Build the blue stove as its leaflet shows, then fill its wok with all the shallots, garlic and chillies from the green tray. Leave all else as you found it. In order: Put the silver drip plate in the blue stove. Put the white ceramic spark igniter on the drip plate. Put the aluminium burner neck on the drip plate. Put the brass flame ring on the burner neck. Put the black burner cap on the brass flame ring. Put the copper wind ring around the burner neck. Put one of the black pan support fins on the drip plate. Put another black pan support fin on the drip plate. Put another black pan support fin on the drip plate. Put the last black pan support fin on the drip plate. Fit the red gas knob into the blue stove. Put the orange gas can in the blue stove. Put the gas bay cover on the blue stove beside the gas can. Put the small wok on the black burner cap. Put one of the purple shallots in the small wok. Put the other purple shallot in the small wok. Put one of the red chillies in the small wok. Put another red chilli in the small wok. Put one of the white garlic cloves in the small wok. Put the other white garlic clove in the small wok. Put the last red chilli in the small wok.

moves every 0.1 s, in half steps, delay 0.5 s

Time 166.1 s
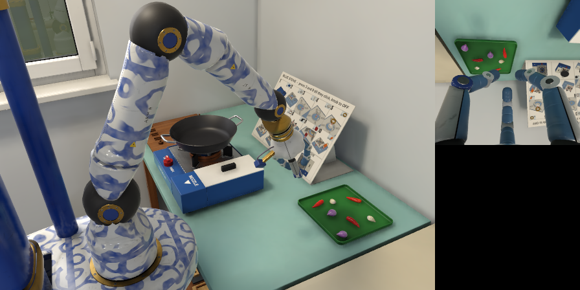C530 R553638452539588527499471596030t500477647i520512646m480511646e475532399

R498492499497500501500t500498500i502501500m498501500
R500492500495500509500t500496500i504502500m496503500
R524526510491500520500
R552570522485498531500
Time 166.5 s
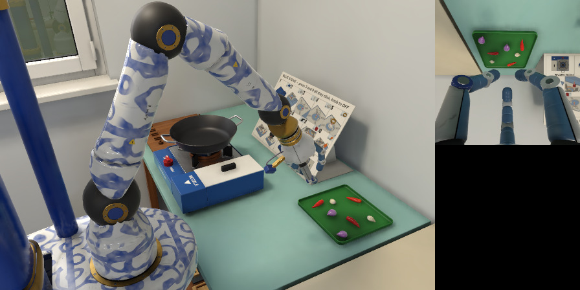C530 R559638446547586521504474597030t500477647i520512646m480511646e474532403

R570596531482498538500
R574598532482498540500
R570594531483498536500
R562586528484498533500
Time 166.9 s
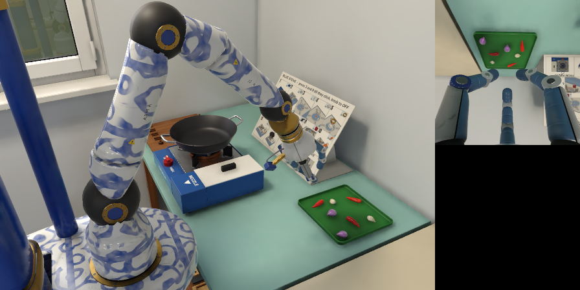C530 R559637446544588519505477597035t500474647i522513646m478513646e474532403

R548566521488500523500
R531542513493500514500
R516520508
hold
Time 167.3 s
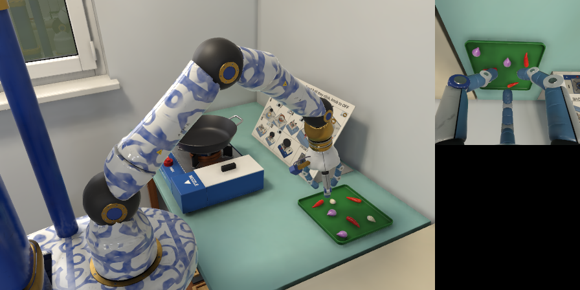C530 R573657452517598507508491599038t500473647i523514646m476514646e498550411

R502498501501500498500
R500498500
R500502500500500500500
R498520499
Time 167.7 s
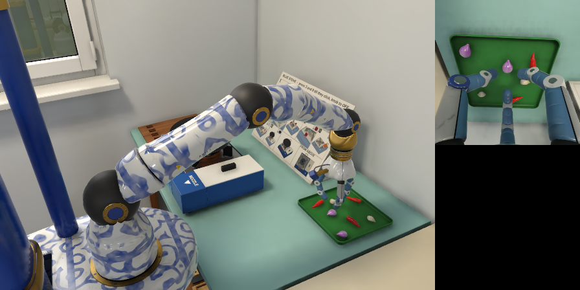C530 R581670455500600499508501600038t500473647i523514646m476514646e515577419

R497538497
R497546497
R496542499502500501500t500503500i498499500m502499500
R498534499t500505500i496498500m504498500
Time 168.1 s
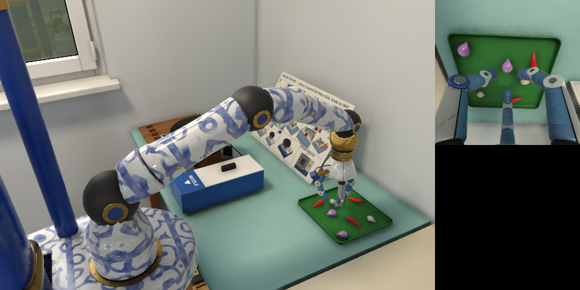C530 R581670456501600500508500600038t500473647i523514646m476514646e515577419

R498526499t500505500m504498500
R500514500t500505500i496498500m504498500
Rt500505500i496498500m504498500
Ri496498500m504498500
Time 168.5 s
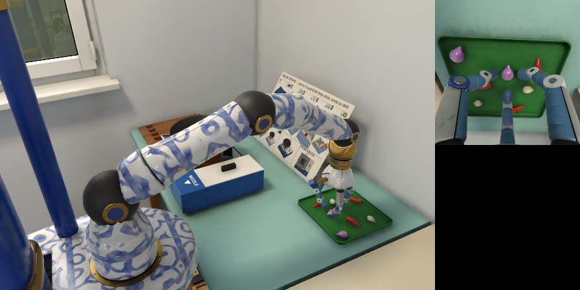C530 R581677455500600500508500600038t500473647i523514646m476514646e516580419

Rt500505500i496498500m504497500
Rt500504500i496498500
Rt500502500i496497500m504498500
Rt500502499i498498499m502498499
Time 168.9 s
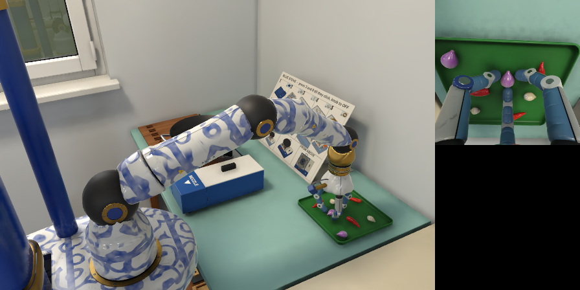C530 R581681455500600500508500600028t500479646i519512646m481512646e517582420

Rt500505498i494496497m507496497
Rt500508496i491495495m509495495
hold
hold
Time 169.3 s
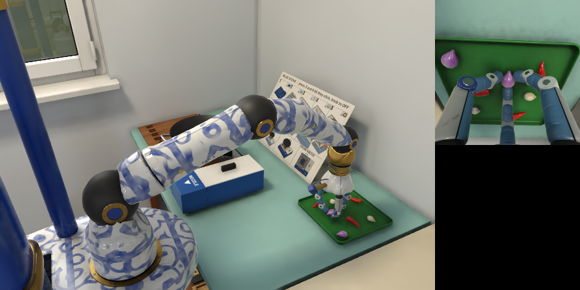C530 R581681455500600500508500600021t500483647i516510647m484510647e517582420

hold
R497484501
R492458506
R477432517
R458418530
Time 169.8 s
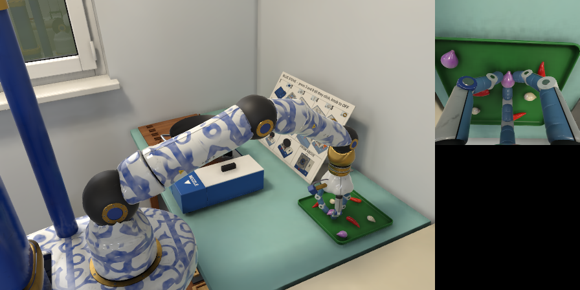C530 R581681455500600500508500600018t500484646i515509646m485509646e517582420

R443404542
R433396547
R425394552
R421400557
R413414563
